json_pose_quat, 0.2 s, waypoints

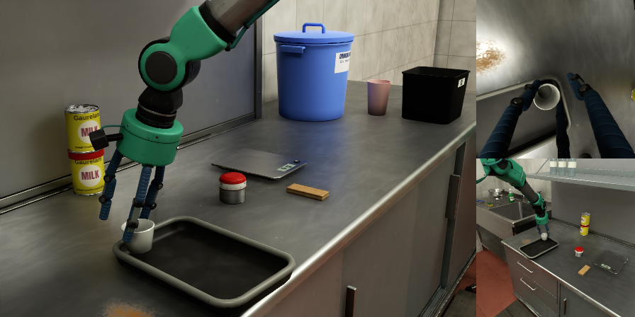R 389 922 81, 12 30 -94, 34 88 33, 66. Camera -496 857 482, 94 -15 -31, -16 -99 -1
{"arm": {"position": [0.389, 0.922, 0.081], "rotation": [0.032, 0.182, 0.969, 0.163], "gripper": 0.066}}

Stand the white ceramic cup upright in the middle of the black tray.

{"arm": {"position": [0.386, 0.914, 0.081], "gripper": 0.061}}
